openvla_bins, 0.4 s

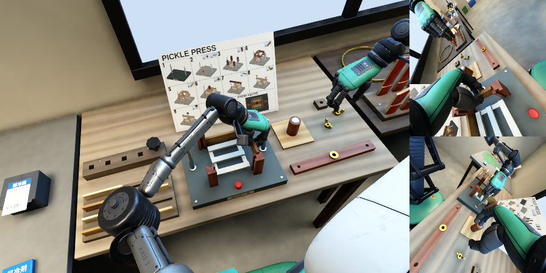R 419 -100 764, 9 58 81, -96 28 -9, 43, tips 15 18 125, 24 76 126, 6 76 126, -10 40 66, -22 39 60. L 153 18 797, 4 58 82, -96 25 -13, 4, tips 15 -37 124, 24 -56 126, 6 -56 125, -10 -43 56, -22 -42 51. Base. Camera 796, -10 -58 -81

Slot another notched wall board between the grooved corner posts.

128 128 128 128 128 128 114 128 128 128 128 128 128 128 128 128 128 128 128 128 128 128 131 148 156 128 128 128 0 128 128 128 128 128 128 128 128 128 128 128 128 128 128 128 128 128 128
